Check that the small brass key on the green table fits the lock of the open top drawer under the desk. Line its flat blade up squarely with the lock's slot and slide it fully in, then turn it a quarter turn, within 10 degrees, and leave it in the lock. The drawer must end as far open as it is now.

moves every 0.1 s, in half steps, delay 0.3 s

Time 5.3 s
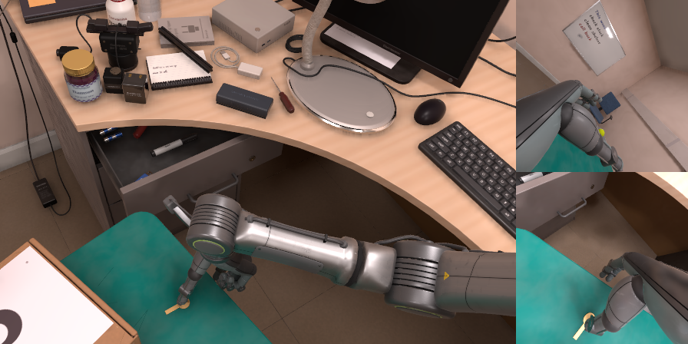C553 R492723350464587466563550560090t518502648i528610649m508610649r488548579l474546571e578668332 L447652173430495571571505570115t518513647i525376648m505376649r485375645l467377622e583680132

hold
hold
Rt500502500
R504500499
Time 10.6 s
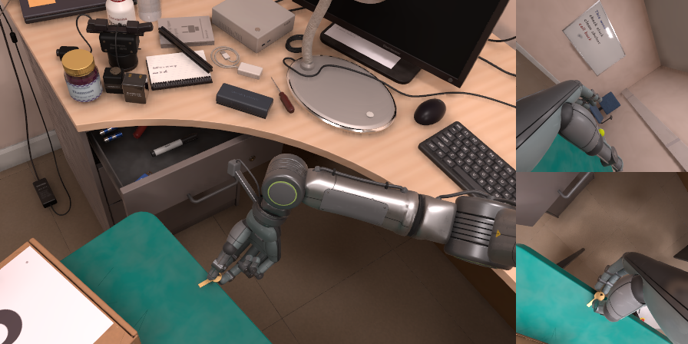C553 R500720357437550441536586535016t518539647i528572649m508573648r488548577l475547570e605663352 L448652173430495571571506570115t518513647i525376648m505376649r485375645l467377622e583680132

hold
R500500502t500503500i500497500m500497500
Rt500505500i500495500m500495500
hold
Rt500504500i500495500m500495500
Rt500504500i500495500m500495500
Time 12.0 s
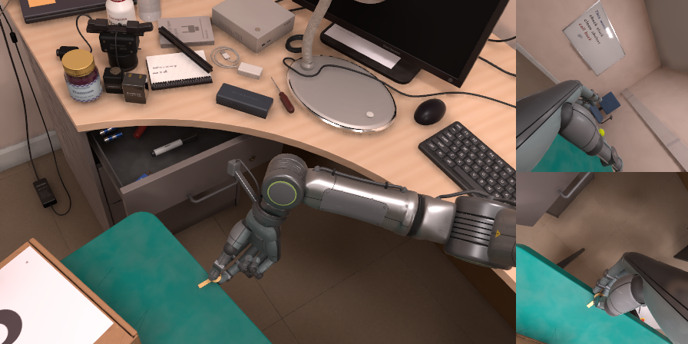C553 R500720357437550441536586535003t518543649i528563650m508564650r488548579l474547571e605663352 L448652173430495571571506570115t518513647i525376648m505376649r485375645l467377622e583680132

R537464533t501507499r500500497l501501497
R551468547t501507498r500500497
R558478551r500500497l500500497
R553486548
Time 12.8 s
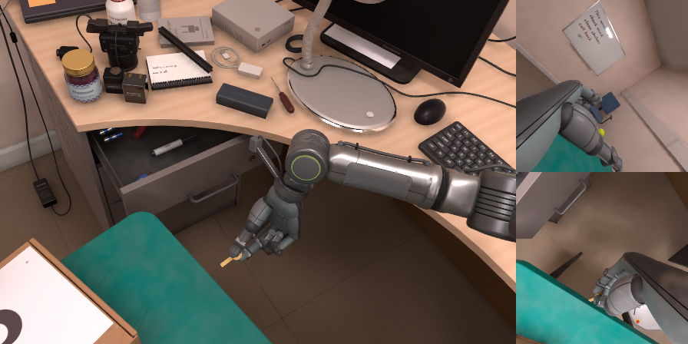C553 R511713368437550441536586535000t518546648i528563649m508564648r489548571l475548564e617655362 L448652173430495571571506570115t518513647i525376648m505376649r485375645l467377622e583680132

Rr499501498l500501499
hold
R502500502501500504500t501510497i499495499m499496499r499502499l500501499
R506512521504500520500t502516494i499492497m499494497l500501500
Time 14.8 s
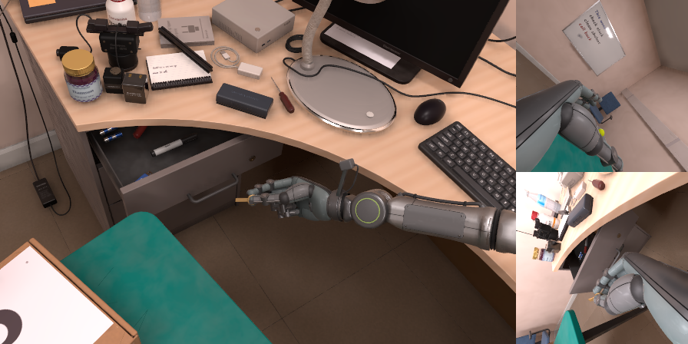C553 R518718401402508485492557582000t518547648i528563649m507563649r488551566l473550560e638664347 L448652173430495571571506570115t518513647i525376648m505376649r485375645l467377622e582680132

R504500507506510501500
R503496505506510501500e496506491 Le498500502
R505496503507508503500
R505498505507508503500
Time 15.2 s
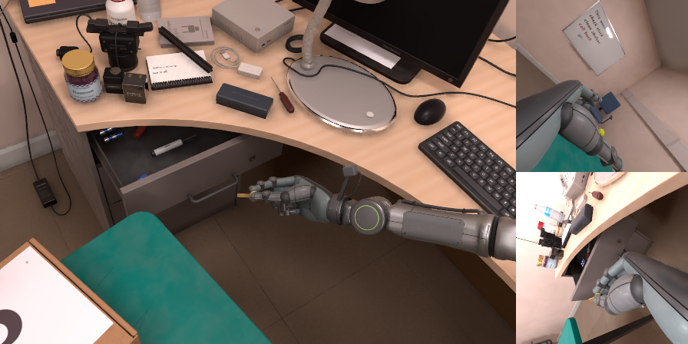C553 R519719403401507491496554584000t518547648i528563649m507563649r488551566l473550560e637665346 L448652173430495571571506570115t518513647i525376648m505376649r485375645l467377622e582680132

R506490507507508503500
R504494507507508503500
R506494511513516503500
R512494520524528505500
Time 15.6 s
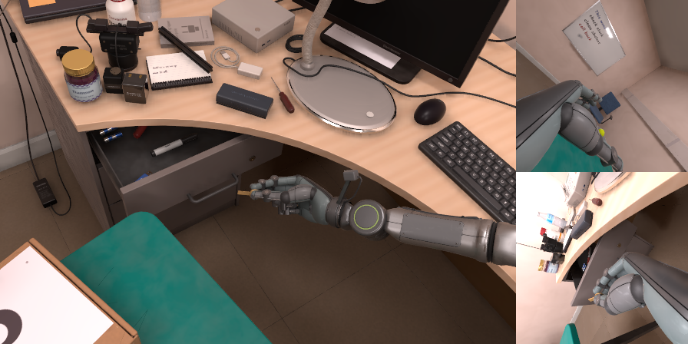C553 R519719405400507496499550586000t518547648i528563649m507563649r488551566l473550560e637666344 L448652173430495571571506570115t518513647i525376648m505376649r485375645l467377622e582680132

R516492527529540504500
R519490531531548502500
R519488531530552496500
R518488527527554492500
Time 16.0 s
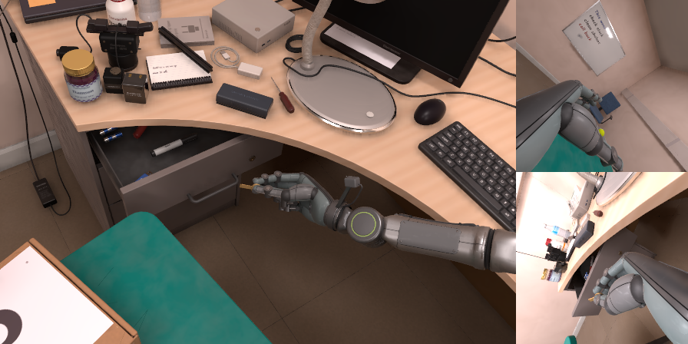C553 R521718409401504510511540591000t518547648i528563649m507563649r488551566l473550560e635668341 L448652173430495571571506570115t518513647i525376648m505376649r485375645l467377622e582680132

R517486525524556489500
R517484523520556486500
R516480519517558484500
R514476518512558481500
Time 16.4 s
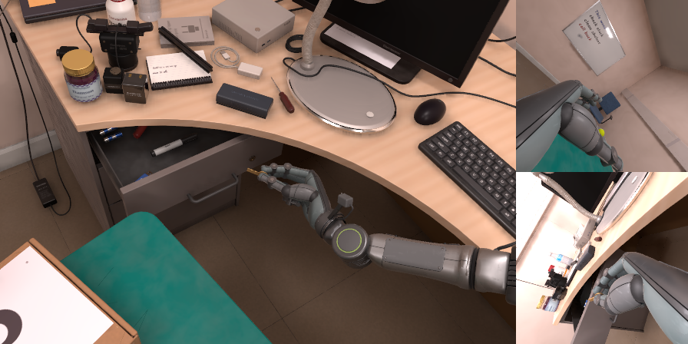C553 R524716415409504540540524589000t518547648i528563649m507563649r488551566l473550560e627673335 L448652173430495571571506570115t518513647i525376648m505376649r485375645l467377622e582680132

R511470514508558480500
R509464514504558479500
R508464511502552479500
R506466507501542484500
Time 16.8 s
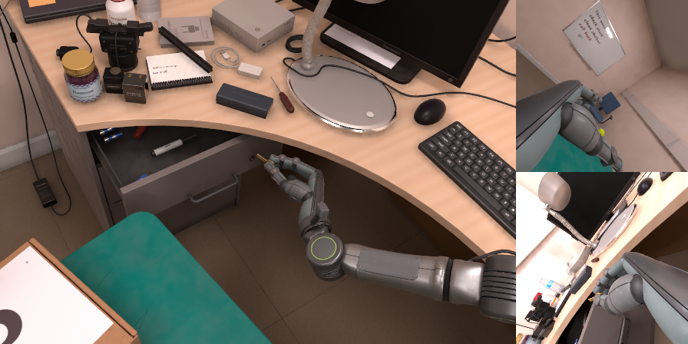C553 R528713420428509569569510571000t518547648i528563649m507563649r488551566l473550560e616675332 L448652173430495571571505570115t518513647i525376648m505376649r485375645l467377622e582680132

R503474504500530488500
R500482502
hold
hold
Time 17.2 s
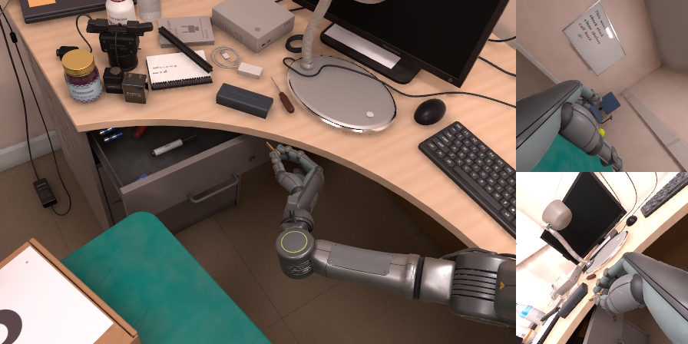C553 R530708423449515585586502551000t518547648i528563649m507563649r488551566l473550560e605674333 L447652173430495571571505570115t518513647i525376648m505376649r485375645l467377622e583680132

hold
hold
hold
L502500500
R502504500e498506500 L502506500e498508500
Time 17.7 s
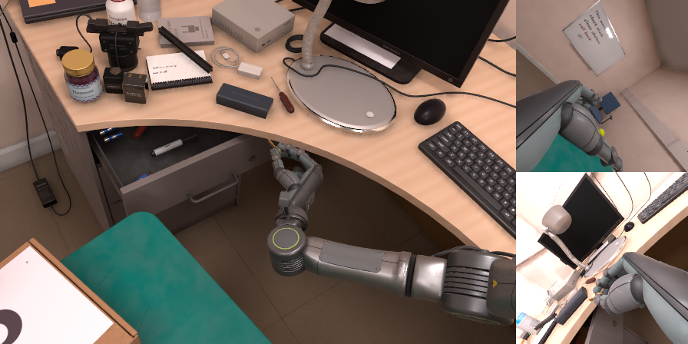C553 R530707423452516586588501548000t518547648i528563649m507563649r488551566l473550560e603674333 L448652173430495571571505570115t518513647i525376648m505376649r485375645l467377622e583680132

R502514500e498518500 L502516500e498518500
R502530500e498532500 L502530498e498532500
R502542498e498544498 L502542498e498544500
R502554498e494550499 L502556498e500550502
R502560498e493552497 L502560498e501552504
R502556500e494550499 L502556500e501552504
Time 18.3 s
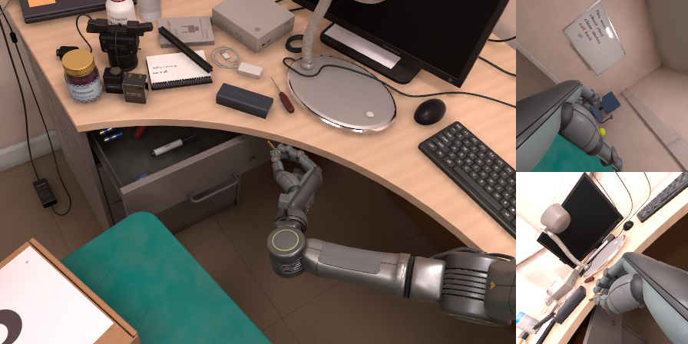C553 R530711423452516586588501548000t518547648i528563649m507563649r488551566l473550560e603678333 L448656173430495571571505570115t518513647i525376648m505376649r485375645l467377622e583685132

R502550498e496550499 L502550500e498550502
R502548498e498550500 L502550500e498550500
R502550498e498550500 L502550498e498550500
R502548500e498550500 L502548498e498550500
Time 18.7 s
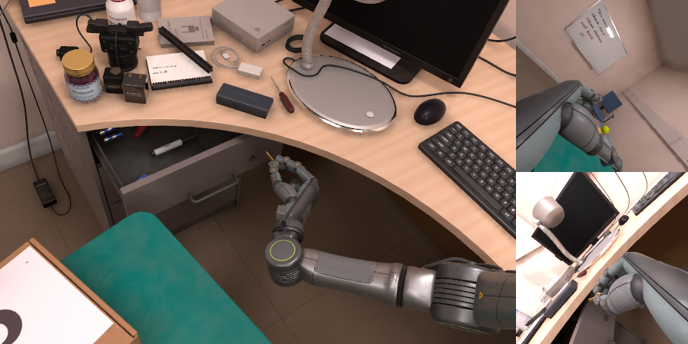C553 R530721423452515586588501548000t518547648i528563649m507563649r488551566l473550560e602687333 L448666173430495571571505570115t518513647i525376648m505376649r485375645l467377622e583694133

R500548500e498550500 L502548498e498550500
R500546500e498550500 L502550498e498552500
R502548500e498552500 L502550500e498552500
R502546500e500552500 L502548500e498552500
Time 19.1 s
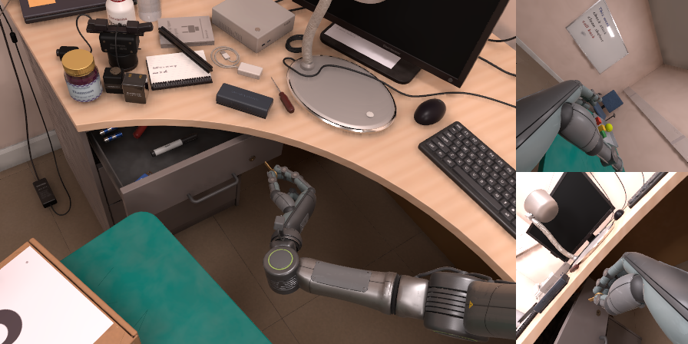C553 R530730423452516586588501548000t518547648i528563649m507563649r488551566l473550560e602696333 L448675173430495571571505570115t518513647i525376648m505376649r485375645l467377622e583703133

R502548498e500552500 L502548500e496552501
R502550498e498552500 L502550498e498552500
R502552498e498552500 L502552498e498552500
R502548500e498552500 L502550498e498552500
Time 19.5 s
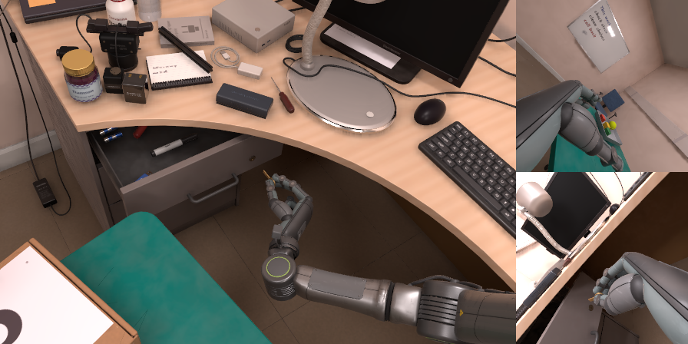C553 R530739423452516586588501548000t518547648i528563649m507563649r488551566l473550560e602705333 L448684173430495571571506570115t518513647i525376648m505376649r485375645l467377622e583712133

R500540500e502552502 L502542500e496552499
R500528500e505544503 L500530500e493544497
hold
hold
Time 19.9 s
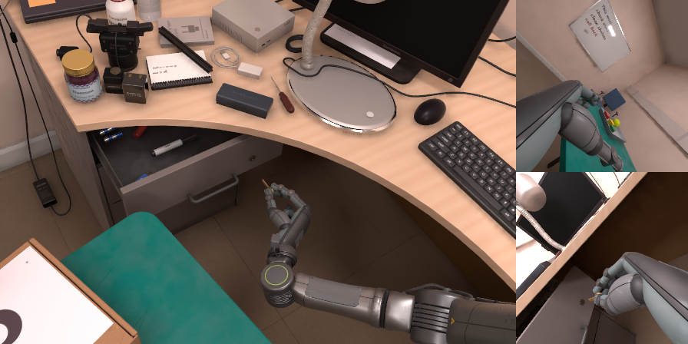C553 R530748423452516586588501548000t518547648i528563649m507563649r488551566l473550560e602714333 L448693173430495571571505570115t518513647i525376648m505376649r485375645l467377622e583721133

L502500498
R502500500
hold
hold
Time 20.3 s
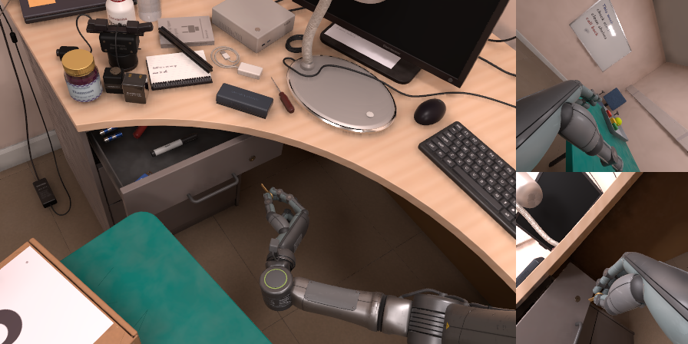C553 R530751423452516586588501548000t518547648i528563649m507563649r488551566l473550560e603717333 L448696173430495571571506570115t518513647i525376648m505376649r485375645l467377622e582724132

R497498517
R496498538498498500500
R494498552
R495500556498496498500
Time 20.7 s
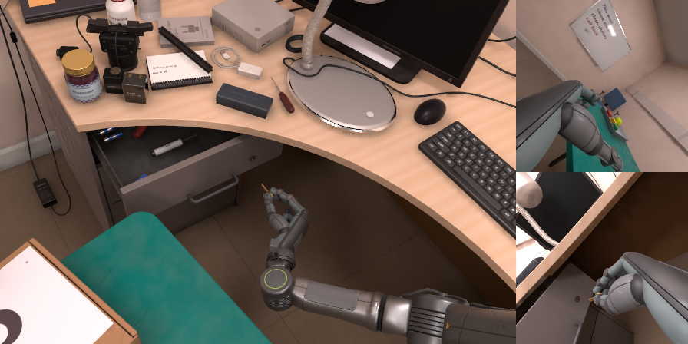C553 R530751423452516586588501548000t518547648i528563649m507563649r488551566l473550560e603717333 L448696173430495571571506570115t518513647i525376648m505376649r485375645l467377622e582724132

R495498554
R494498552500496498500
R497498535
hold
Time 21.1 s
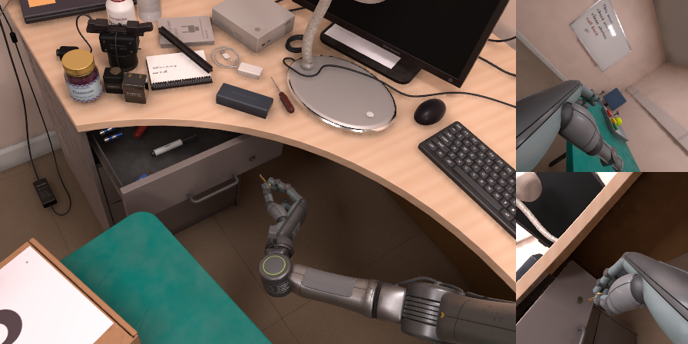C553 R529751433451516585587501550000t518547648i528563649m507563649r488551566l473550560e600714339 L448696173430495571571506570115t518513647i525376648m505376649r485375645l467377622e582724132

hold
hold
R494498511
R489498525
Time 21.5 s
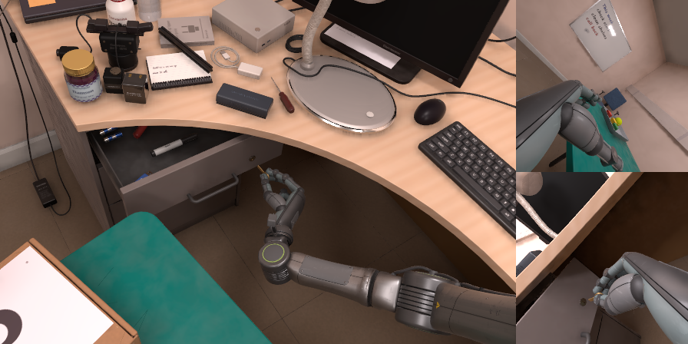C553 R528751438450517585586500551000t518547648i528563649m507563649r488551566l473550560e598712342 L448696173430495571571506570115t518513647i525376648m505376649r485375645l467377622e582724132

R484496530
R487496525
R489496517
R493496514
R492498512
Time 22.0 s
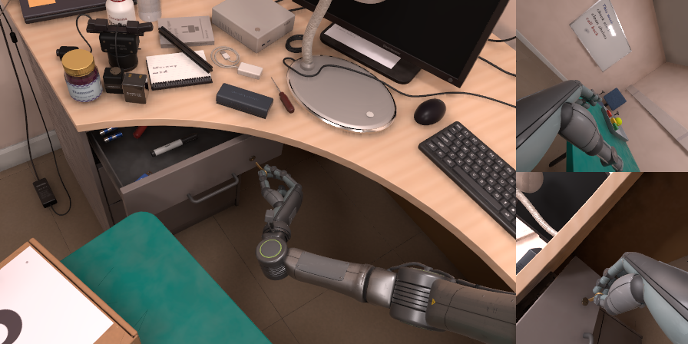C553 R526752442450517585586500551000t518547648i528563649m507563649r488551566l473550560e593710344 L448696173430495571571506570115t518513647i525376648m505376649r485375645l467377622e582724132

R492498512
hold
hold
hold
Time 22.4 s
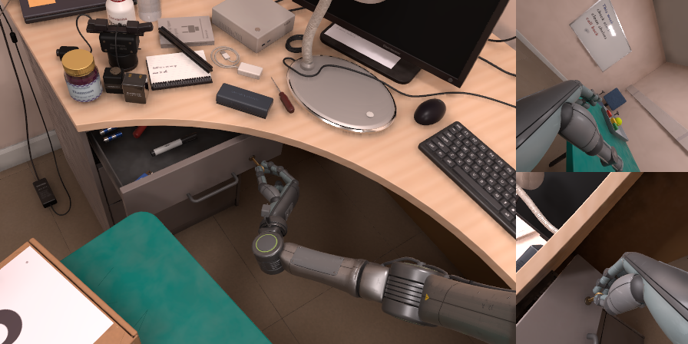C553 R525752444450517585586500551000t518547648i528563649m507563649r488551566l473550560e590708345 L448696173430495571571506570115t518513647i525376648m505376649r485375645l467377622e582724132

hold
hold
R502496498
R505496493
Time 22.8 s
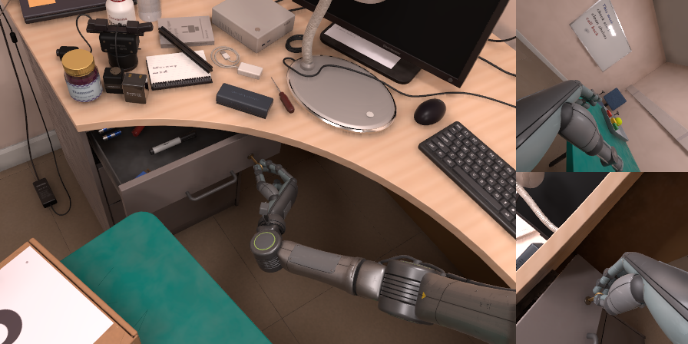C553 R524752445450517585586500551000t518547648i528563649m507563649r488551566l473550560e589708345 L448696173430495571571506570115t518513647i525376648m505376649r485375645l467377622e582724132

R504496491
R504494491
R501494496
R500496500
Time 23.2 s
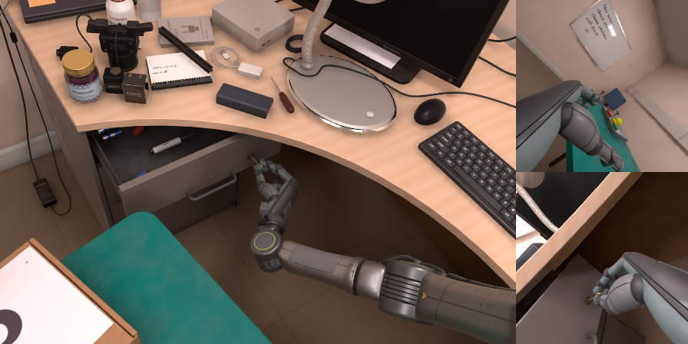C553 R524751445450517585586500551000t518547648i528563649m507563649r488551566l473550560e590709345 L448696173430495571571506570115t518513647i525376648m505376649r485375645l467377622e582724132

R497498505
R495496507
R495496507
R495496507
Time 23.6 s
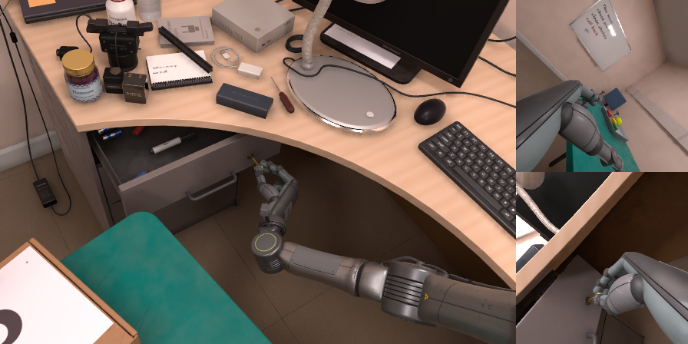C553 R524751444450517585586500551000t518547648i528563649m507563649r488551566l473550560e590709345 L448696173430495571571506570115t518513647i525376648m505376649r485375645l467377622e582724132

hold
hold
hold
hold
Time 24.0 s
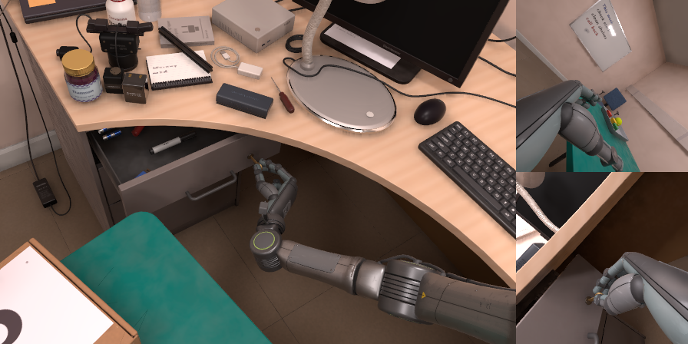C553 R524751445450517585586500551000t518547648i528563649m507563649r488551566l473550560e588708345 L448696173430495571571506570115t518513647i525376648m505376649r485375645l467377622e582724132

hold
R504496497
R505496493
R506496491
